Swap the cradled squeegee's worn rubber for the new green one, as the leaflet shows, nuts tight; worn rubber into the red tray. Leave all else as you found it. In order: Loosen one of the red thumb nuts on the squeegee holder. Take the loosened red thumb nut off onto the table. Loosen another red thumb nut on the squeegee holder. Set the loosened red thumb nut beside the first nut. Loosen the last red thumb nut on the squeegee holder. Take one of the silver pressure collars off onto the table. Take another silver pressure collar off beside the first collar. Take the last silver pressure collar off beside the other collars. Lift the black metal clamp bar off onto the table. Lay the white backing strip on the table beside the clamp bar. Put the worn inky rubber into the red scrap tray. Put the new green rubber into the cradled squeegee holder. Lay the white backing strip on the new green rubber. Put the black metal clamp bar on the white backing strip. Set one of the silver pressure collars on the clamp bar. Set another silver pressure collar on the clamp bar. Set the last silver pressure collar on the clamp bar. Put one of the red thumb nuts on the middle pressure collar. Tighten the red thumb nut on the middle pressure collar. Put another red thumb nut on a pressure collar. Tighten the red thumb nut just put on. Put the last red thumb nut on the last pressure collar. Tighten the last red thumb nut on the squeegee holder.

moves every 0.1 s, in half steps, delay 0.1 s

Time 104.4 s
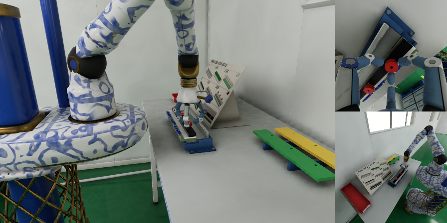C518 R514584464499600500400499491036t500474632i523513632m477513633e495461412

R498498501498618501500
R500498500500616500500
R500498500500616500500e485480535
R500500500500618500500
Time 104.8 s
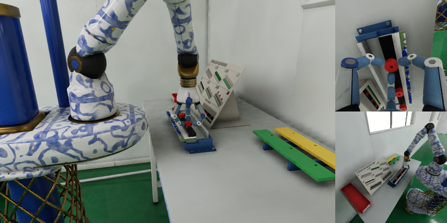C518 R514583464499600500428500570036t500474632i523513632m477513633e491456420

R500500500498618501500
R500500500498616501500
R500500500500616500500
R500498500500618500500
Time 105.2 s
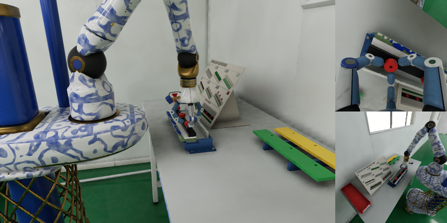C518 R514584464500600499507501600036t500474632i523513632m477513633e488452429

R498498501500618500500
R501500502500616500500e487492530
R500500500500616500500
R500500500500618500500
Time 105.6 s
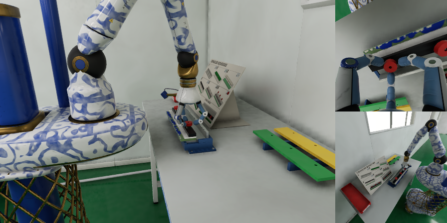C518 R514584465500600500580500560036t500474632i523513632m477513633e485450436

R500498500500618500500
R500498500500616500500
R500500500500616500500
R499500498498616501500
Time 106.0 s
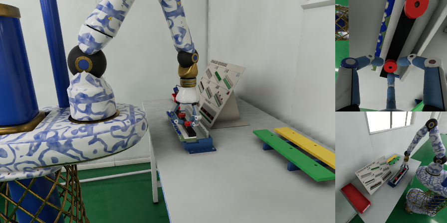C518 R514583465500600500597500477036t500474632i523513632m477513633e482449444

R499500498498616501500
R500500500500616500500e490498525
R500500500500618500500
R499500498500618500500
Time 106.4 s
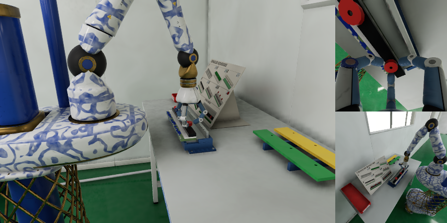C518 R514583465500600500546500411036t500474632i523513632m477513633e480449450

R499500498499616498500
R499498498497616499500t500506501i496498501m505498500
R500498500498616501500
R500500500500606500500t500505500i496498500m504497500
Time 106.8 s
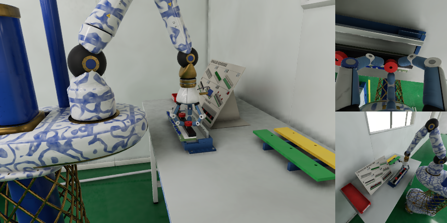C518 R514583465500600500462500407032t500477633i521512633m479512633e476449457

R500500500499586498500t500503500i495497500m504497500e493502517
R500500500499556498500t500500499i499500500m500499500
R502500499500524500500t500501498i496498497m504497497
Rt500504496i492496494m508495494
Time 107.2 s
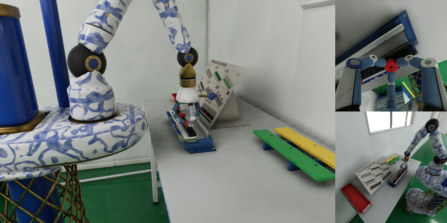C518 R513583465500600500420500440026t500479633i518510633m481511633e476449459

Rt500507496i489494493m511493492
Rt500506497i490495494
R500498500500486500500
R500498500500462500500
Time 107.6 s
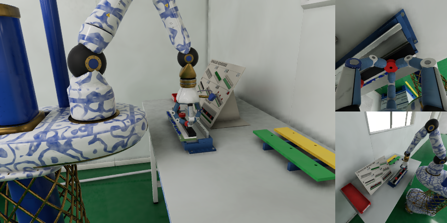C518 R514584465500600500420500440024t500480631i517510632m483511632e476449459

R500498500500434500500
R501498502500408500500t500504497i493495495m509494494
R501498502500394500500t500505497i492494494m510494493
R501498502500390500500
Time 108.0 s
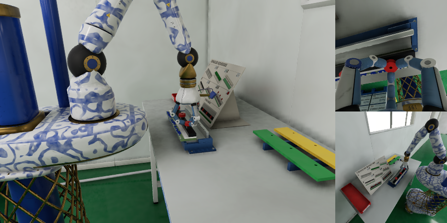C518 R514584464500600500462500407024t500480631i516510632m482510632e478449455

R500498500500390500500
R500498500501388502500
R500498500501388502500
R500498500500388500500
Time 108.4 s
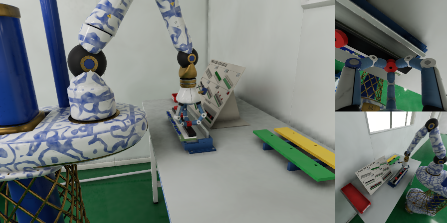C518 R514584464500600500542500409024t500480631i516510632m482510632e480449449

R498498501500390500500
R498498501500390500500
R498498501500390500500
R500498500500390500500
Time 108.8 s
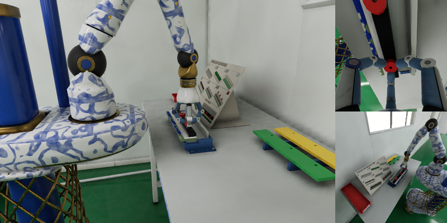C518 R514584464500600500595500469024t500480631i516510632m482510632e482449443

R500498500501390502500
R500498500501388502500
R500498500502388499500
R500498500502390499500i492494495
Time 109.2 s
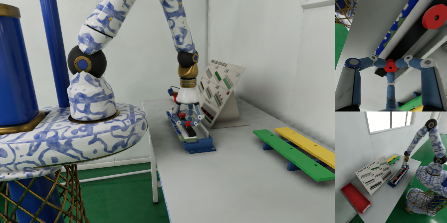C518 R514584464500600500588500548024t500480631i517509632m482510632e485450437

R500498500500390500500
R500498500500390500500
R500498500500388500500
R501498502502388499500
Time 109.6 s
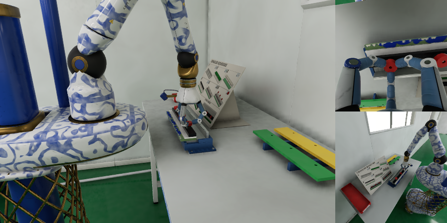C518 R513584464500600500525500597024t500480632i517509632m483510632e488452430

R501498502502390499500
R500498500501390497500
R500498500499390498500
R501500502500388500500
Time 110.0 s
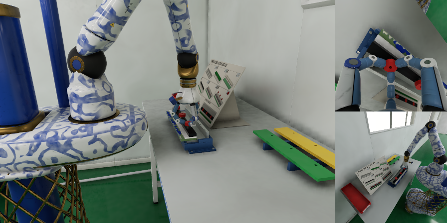C518 R513583464500600500447500585024t500479632i517509632m483510632e490455422

R501500502500388500500
R500500500500390500500
R500500500500390500500
R501500502502388499500
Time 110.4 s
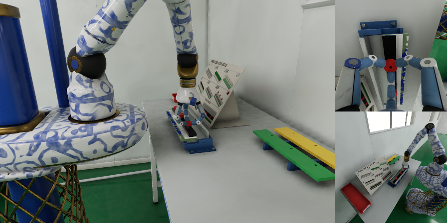C518 R513584464500600499402500519024t500479632i517509632m483510631e493460415

R501500502502388499500
R500500500500390500500
R500500500500400500500t500503498i496497497m505496497
R500500500502418499500t500499500i500499500m501500500
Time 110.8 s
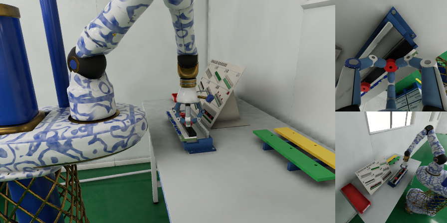C518 R513584464500600499419499442024t500480631i517509632m483510632e496465408

R499500503502446499500i501500500m499500500
R499500503500476500500t500498500i501501500m499501500
Rt500498500i502501500m498501499
Rt500497500i502500500
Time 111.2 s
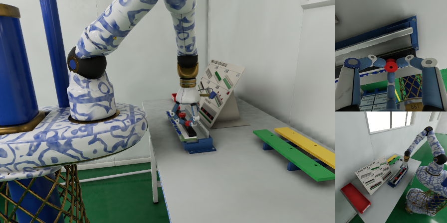C518 R513584464500600500442500419028t500478632i519511632m481511632e497466406

Ri503500500m497502500
Rm498501500
R499500498500516500500t500499500
R499498498500540500500i501501500
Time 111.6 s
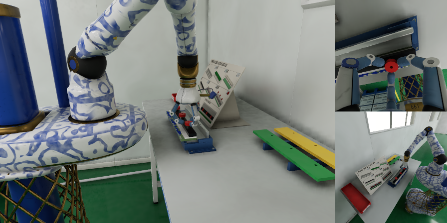C518 R513584464500600500441500420033t500475632i522511632m479512632e496466406

R500498500500570500500t500499501i501502500m499501501
R500500500500598500500
R499500503500612500500e488476532
R498498501501618502500
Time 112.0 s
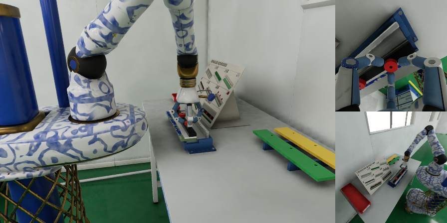C518 R513584464500600500406500465035t500474632i523513633m478513632e494461412

R500498500501618502500m499500500
R502500499498618501500
R501500502498618501500
R501498502501620502500
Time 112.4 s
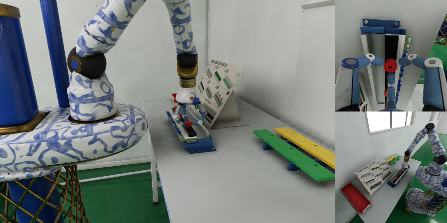C518 R513584464500600500413500549036t500474633i523513633m477513632e491456421

R500498500501620502500
R500498500500618500500
R500500500498618501500
R500500500498618501500
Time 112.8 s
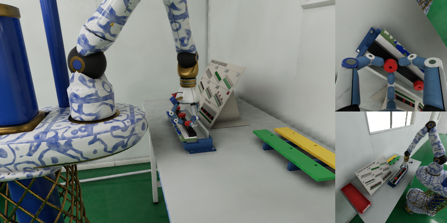C518 R513583464500600500481500598036t500474633i523513633m477513632e487452429

R500500500500618500500
R498498501500618500500
R500498500500618500500e488492527
R500500500500618500500
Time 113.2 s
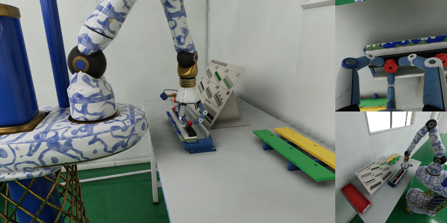C518 R513583465500600500564500577036t500474633i523513633m477513632e484450437

R501500497500618500500
R500498500500618500500
R500498500500618500500
R500500500500618500500
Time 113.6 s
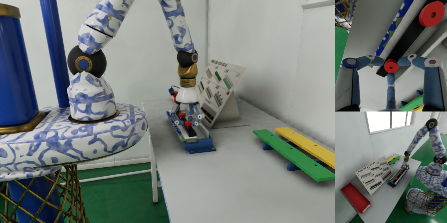C518 R513583465500600500600500501036t500474633i523513633m477513632e482449444

R500500500500618500500
R499500498500618500500
R499500498500618500500
R499500498500618500500
